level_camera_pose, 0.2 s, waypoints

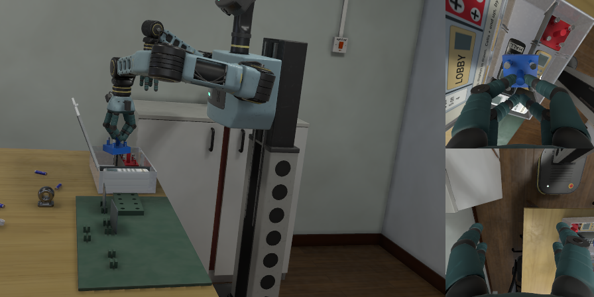R -271 254 2066, 0 100 0, 29 0 -96, 112, tips 19 -66 131, 19 66 131, -19 66 131, -19 -66 131. L -298 377 1651, 2 100 0, 76 -1 66, 8, tips 19 13 131, 19 -11 131, -19 -6 130, -19 5 130. Base. Camera 525, 2 23 97, 99 -10 0
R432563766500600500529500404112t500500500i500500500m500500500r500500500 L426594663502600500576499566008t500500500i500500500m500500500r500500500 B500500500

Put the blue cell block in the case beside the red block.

L414594679500600500591500542000t500489495i500518492m500515492r500485492
